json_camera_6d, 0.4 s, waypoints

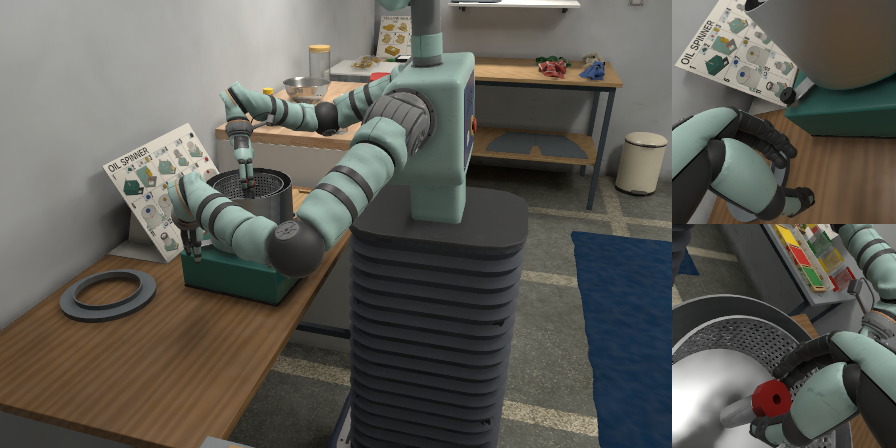R -212 -98 1382, 2 88 47, 10 46 -88, 39, tips 13 14 105, 20 65 105, 6 65 105. L -305 64 1232, 1 90 44, 47 38 -79, 29, tips 13 -18 104, 20 -60 105, 5 -60 105. Base. Camera 1501, -1 -90 -43
{"right": {"position": [-0.212, -0.098, 1.382], "rotation": [0.995, -0.062, 0.084, 0.103, 0.462, -0.881], "gripper": 0.039, "thumb": [0.013, 0.014, 0.105], "index": [0.020, 0.065, 0.105], "middle": [0.006, 0.065, 0.105]}, "left": {"position": [-0.305, 0.064, 1.232], "rotation": [0.881, -0.219, 0.420, 0.473, 0.383, -0.793], "gripper": 0.029, "thumb": [0.013, -0.018, 0.104], "index": [0.020, -0.060, 0.105], "middle": [0.005, -0.060, 0.105]}, "base": [0.000, 0.000, 0.000]}

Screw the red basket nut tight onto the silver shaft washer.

{"right": {"position": [-0.211, -0.099, 1.383], "rotation": [0.994, -0.063, 0.088, 0.107, 0.460, -0.881], "gripper": 0.036, "thumb": [0.013, 0.016, 0.105], "index": [0.020, 0.063, 0.105], "middle": [0.006, 0.063, 0.105]}, "left": {"position": [-0.304, 0.064, 1.232], "rotation": [0.881, -0.218, 0.420, 0.473, 0.382, -0.794], "gripper": 0.030, "thumb": [0.013, -0.019, 0.104], "index": [0.020, -0.060, 0.105], "middle": [0.005, -0.061, 0.105]}, "base": [0.000, 0.000, 0.000]}
